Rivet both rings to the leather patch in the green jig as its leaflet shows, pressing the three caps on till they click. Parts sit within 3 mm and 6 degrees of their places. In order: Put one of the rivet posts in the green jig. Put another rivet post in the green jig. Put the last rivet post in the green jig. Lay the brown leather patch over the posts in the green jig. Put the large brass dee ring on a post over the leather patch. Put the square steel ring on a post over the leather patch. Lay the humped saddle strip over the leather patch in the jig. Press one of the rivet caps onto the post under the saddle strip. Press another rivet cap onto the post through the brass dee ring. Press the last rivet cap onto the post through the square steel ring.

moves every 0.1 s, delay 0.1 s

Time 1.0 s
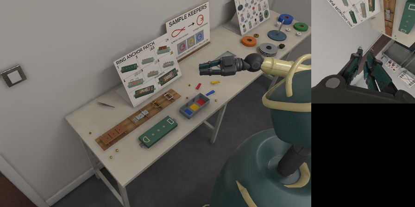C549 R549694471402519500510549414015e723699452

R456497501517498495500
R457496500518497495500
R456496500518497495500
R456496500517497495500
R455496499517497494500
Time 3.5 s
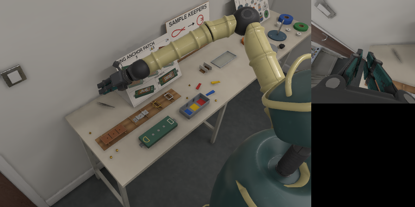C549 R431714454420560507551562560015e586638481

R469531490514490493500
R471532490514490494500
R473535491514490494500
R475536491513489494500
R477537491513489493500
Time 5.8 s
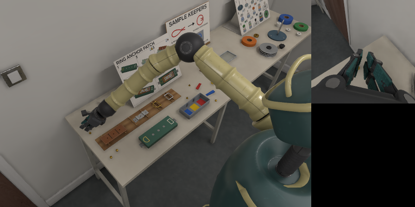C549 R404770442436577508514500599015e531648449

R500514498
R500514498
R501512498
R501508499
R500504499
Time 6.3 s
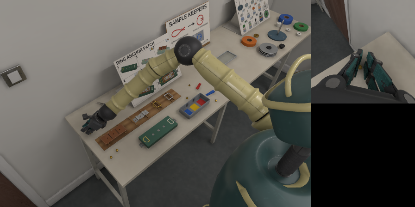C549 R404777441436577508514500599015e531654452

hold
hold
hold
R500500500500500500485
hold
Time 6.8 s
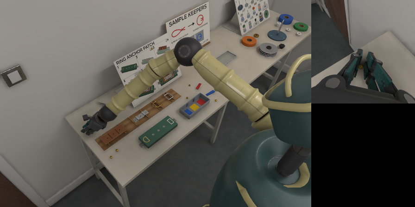C549 R404778441436577508514500599014e531654452

hold
hold
hold
hold
R503490500
R508481499
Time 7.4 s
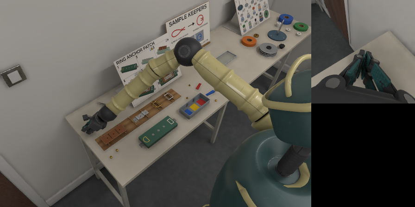C549 R404776441436577509514500599003e531653452

R520474498500498500500
R532471498500497500500
R542474497500497500500
R548480496500497500500
R550486496500497499500
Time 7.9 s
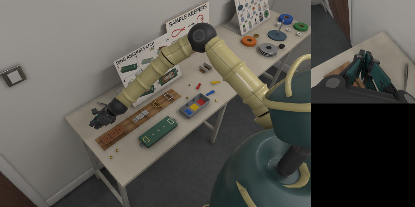C549 R423763440435576507509499600003e549641463

R552491496499497499500
R553496495499497499500e543494524
R553499495499497500500e543498523
R553500496500497500500e544500522
R553501496500496499500e544501520
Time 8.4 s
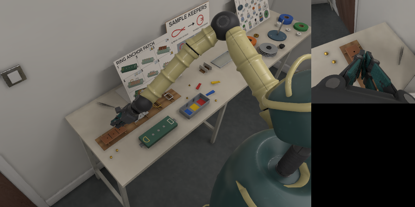C549 R452760438435576503504500600003e574639477

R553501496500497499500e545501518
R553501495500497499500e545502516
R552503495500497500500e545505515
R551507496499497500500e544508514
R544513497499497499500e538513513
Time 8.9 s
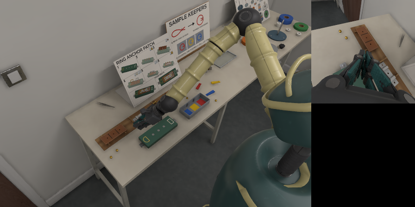C549 R481761437435576499499500600003e599642486

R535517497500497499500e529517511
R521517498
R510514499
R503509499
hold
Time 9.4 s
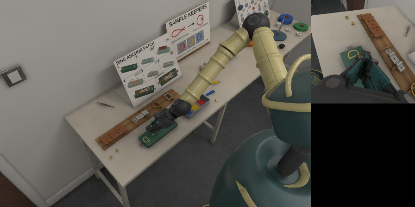C549 R492768436436577497496500600000e608651491

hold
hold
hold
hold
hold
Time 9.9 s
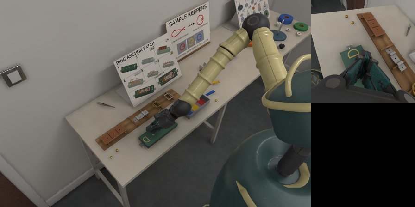C549 R492769436436577498496500600000e608651491

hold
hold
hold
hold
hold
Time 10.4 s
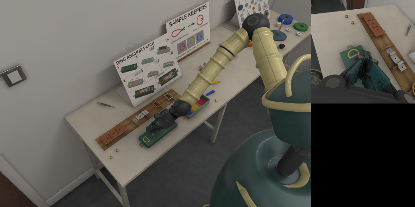C549 R492768436436577498496500600000e608651491

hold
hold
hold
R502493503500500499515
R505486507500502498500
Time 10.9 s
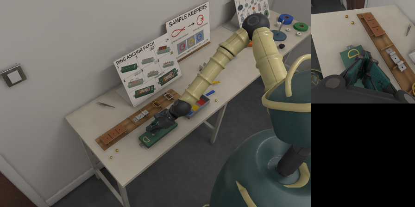C549 R492767437436577498496500600000e608649490

R510483514500505494500
R514485523500508489500
R517490530499510486500e479434463
R520495534499512486500e472434457
R522498536499512487500e468442454
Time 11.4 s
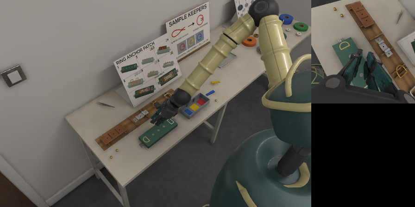C549 R500761450452587505511500599015e603621476

R523500537498512488500e462448451
R523501536498512490500e459456451
R523500537499513492500e474472467
R525500538499513494500e502491492
R530501541499513496500e521501507
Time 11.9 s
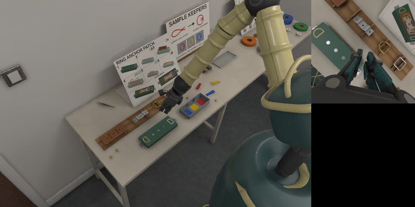C549 R513761471468594511534500594015e593604459

R532501543500514499500e522500507
R531499541502514502500e520498503
R529499536504513504500e534506512
R525501530504510505500e553520526
R522503527504509505500e564530531
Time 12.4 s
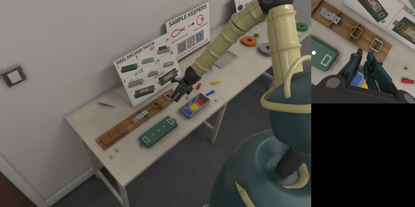C549 R529762492467592521555500583015e612608467

R521505525505509506500e565536529
R519507522506509506500e565542527
R518508521507509507500e563547525
R519512521507509507500e557550521
R517516519507508507500
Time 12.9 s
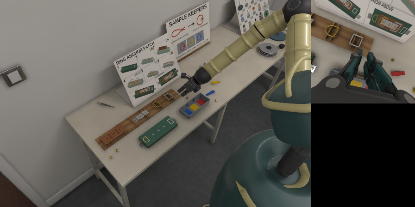C549 R540766505462585537569500573015e645630481

R513518513506507506500
R507516506504504504500
R503511502
R500504500501500500500
hold
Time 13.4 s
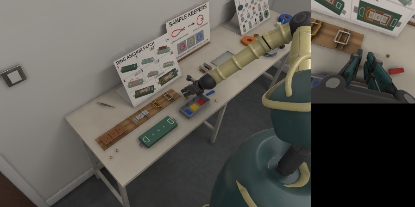C549 R543773509459580544573500568015e656646486

hold
hold
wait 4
R500505500
R500509500
R500510500
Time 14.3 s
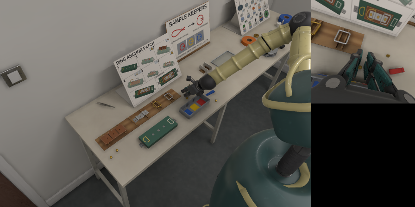C549 R543774509459580544573500568015e656647486

R500508499
hold
hold
hold
R500500500
R500499500
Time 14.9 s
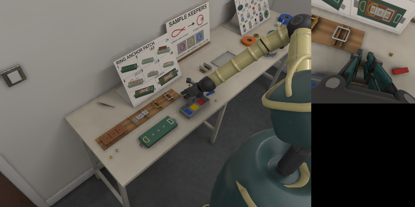C549 R543777509459580544573500568015e656649487

R500493500
R499487499
R499484499
R500486499e500488495
R500496500e499495498
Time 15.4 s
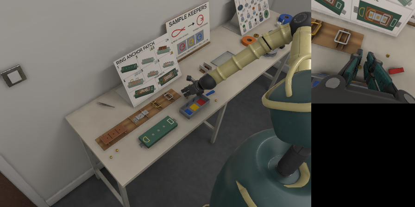C549 R544771509459580544573500568015e657645485

R500506499e498504502
Re498505502
hold
R500500499
hold
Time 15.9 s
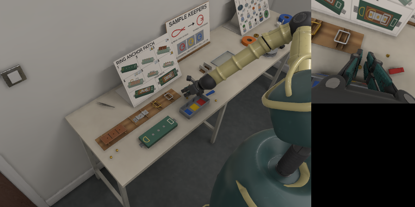C549 R544773509459580544573500568015e656646486

hold
hold
hold
hold
hold
R499504500
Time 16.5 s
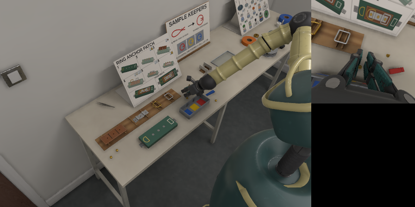C549 R544773509459580544573500568015e656646486

R500508500
R500509500
R500507500
R500504500
hold
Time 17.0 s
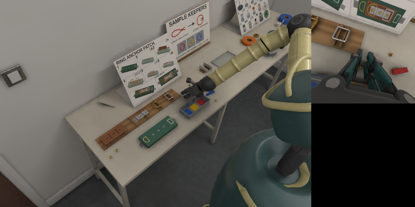C549 R544777509459580544574500568015e656649487

hold
hold
hold
R499493500
R499486499
R499483499
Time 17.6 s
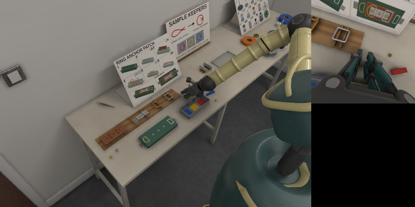C549 R543774509459580544573500568015e656647486

R500487499e500488495
R500497499e499494498
R500506499
hold
R500502500
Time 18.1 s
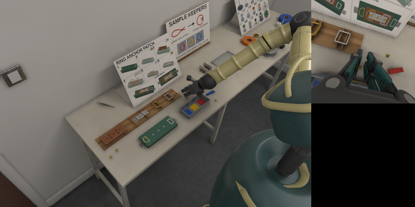C549 R544773509459580544573500568015e656645485

R500500499
hold
hold
hold
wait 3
R500505500
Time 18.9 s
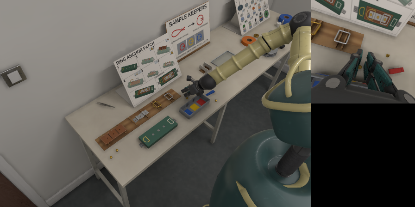C549 R544773509459580544573500568015e656646485

R500509500
R500510500
R500508499
hold
R499500500
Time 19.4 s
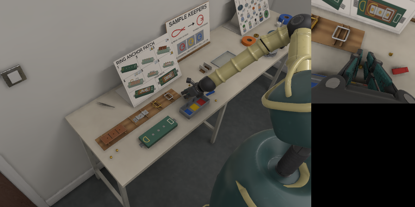C549 R544777509459580544574500568015e656649487

hold
hold
R500499499500500500485
hold
hold
hold
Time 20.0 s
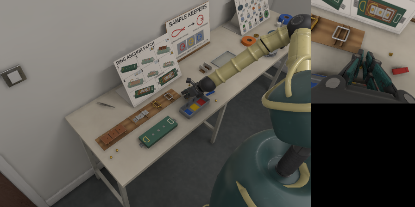C549 R544777509459580544573500568004e656649487

hold
hold
R498492498
R496483495
R490475486500502500500e492480495
R484472476500503500500e485477495
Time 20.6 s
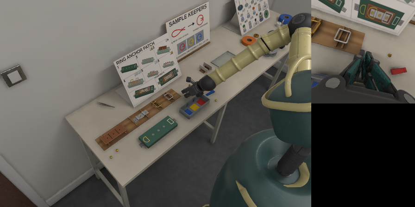C549 R543772508459580544574500568004e655645485

R477474470500503500500e477479497
R474480465500503500500
R473485462500502500500
R472489461500502500500
R471493460500503500500
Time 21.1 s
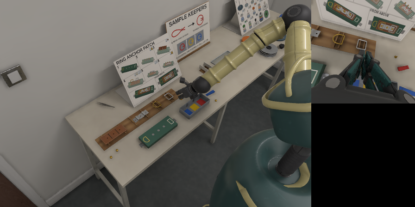C549 R530761489462580547577500563004e638636485

R471496460500503500500
R471499460500503500500e448493499
R472500460500502500500
R472500460500502500500
R471501460500503500500
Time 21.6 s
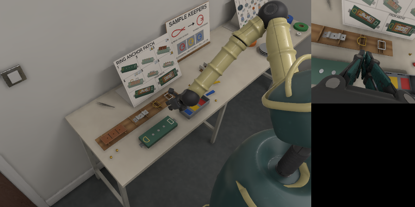C549 R515759467465580549581500559004e609633484

R472506461500503500500
R473511463500502500500
R478515469500502501500
R484517477499502501500
R491516487
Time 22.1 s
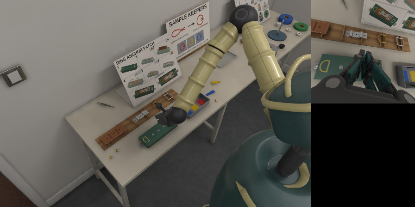C549 R501765447467580551584500554004e582638479

R496513494500500500500
R499508497
hold
hold
hold
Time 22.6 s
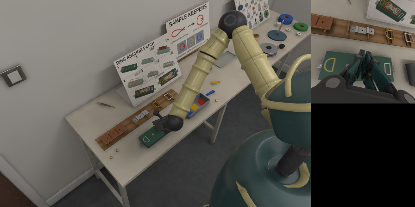C549 R499770444467580551584500554004e578641479

hold
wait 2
R501503501
R502506502
R501506502
R500504501
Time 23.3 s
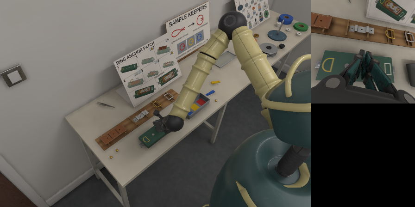C549 R500771445467580551584500554004e578642480

R500502500
R500502499
hold
hold
R500500500500500500510
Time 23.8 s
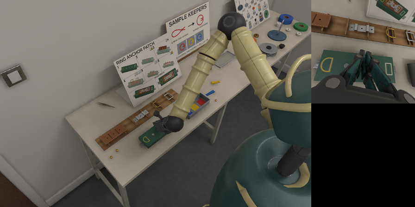C549 R500772445467580551584500554004e577643480

R500500500500500500509
hold
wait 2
R500500500
R500499501
R501492502
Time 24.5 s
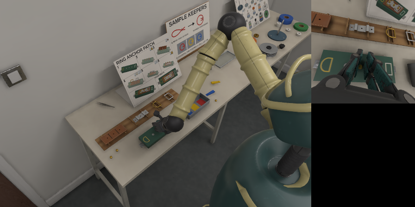C549 R500772445467580551584500554015e578643480

R504484506
R510479517
R516478529
R521482537
R523487541
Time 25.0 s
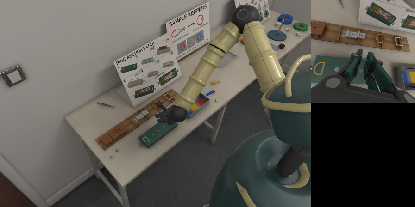C549 R506762457467580551584500554015e595635482

R524493543
R525497544
R525499544
R525500543
R525500543
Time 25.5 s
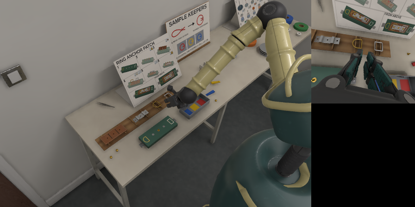C549 R519760482467580551584500554015e622634485

R525500543
R524499543
R524499544
R524500543
R525500543
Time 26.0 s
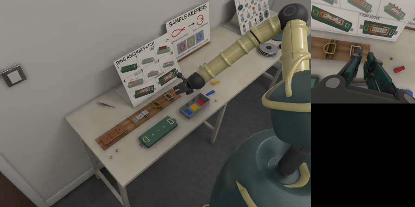C549 R533760507467580551584500554015e644637485

R524501543
R524503543
R523509541
R523514539
R519518532
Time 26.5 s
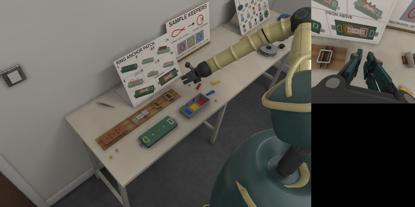C549 R546764530467580551584500554015e655641484

R514520523
R507518513
R503513505
R501507501
hold
